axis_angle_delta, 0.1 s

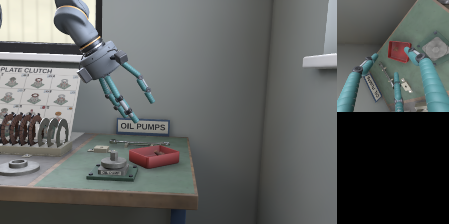R 569 -274 1015, 26 -53 -81, -95 -2 -30, 90. Base. Camera -308 -371 1129, 99 1 -13, 1 -100 4

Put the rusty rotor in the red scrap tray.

done
